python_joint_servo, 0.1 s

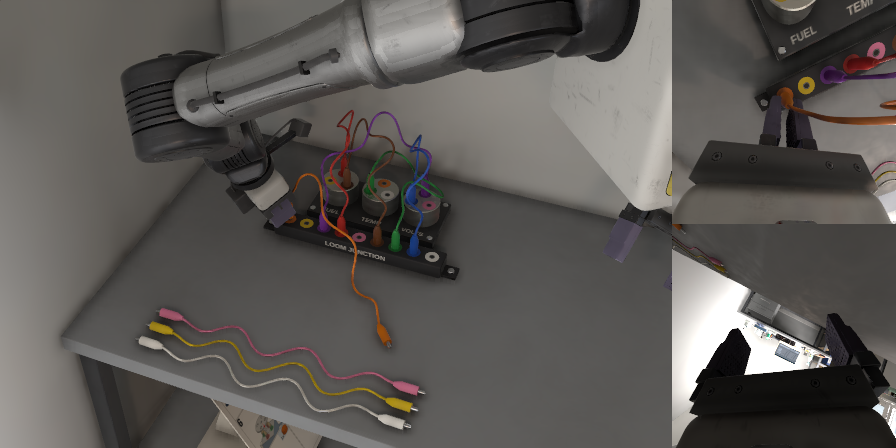R joints -31 5 -15 124 41 -103 33, 126 -67 983, -36 61 -71, -31 -79 -53, 94. L joints 47 48 -91 70 98 -36 -65, 482 335 889, 11 -37 -92, -96 -28 0, 11. Torso joints 680. Base. Camera -581 568 1827, 71 -22 -66, -29 -96 0
right.servo_j([-0.545, 0.083, -0.253, 2.161, 0.710, -1.793, 0.568])
right.gripper.move(0.094)
left.servo_j([0.812, 0.836, -1.591, 1.218, 1.710, -0.622, -1.134])
left.gripper.move(0.011)
torso.move(0.680)
base.move(0.000, 0.000, 0.000)

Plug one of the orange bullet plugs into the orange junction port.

right.servo_j([-0.547, 0.084, -0.252, 2.164, 0.711, -1.794, 0.569])
left.servo_j([0.804, 0.825, -1.599, 1.204, 1.699, -0.616, -1.126])
left.gripper.move(0.000)
